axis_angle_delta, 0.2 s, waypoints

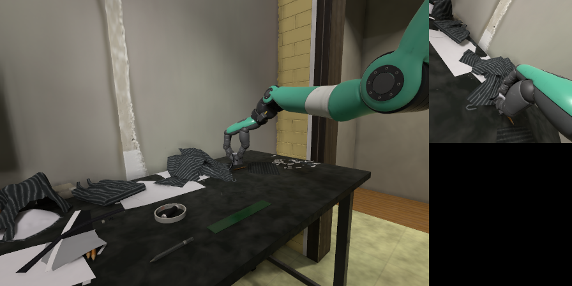R 777 -148 828, 16 -3 -99, 94 32 14, 0, tips 22 50 151, 30 69 153, 6 70 153. Camera 194 430 1036, 76 -62 -18, -64 -77 -4

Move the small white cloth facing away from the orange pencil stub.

position: -2.4 -0.3 0.2; rotation: -0.11 -0.95 -0.29 3.5; thumb: 0.0 0.3 -0.1; index: 0.0 -0.3 -0.1; middle: 0.0 0.0 0.0
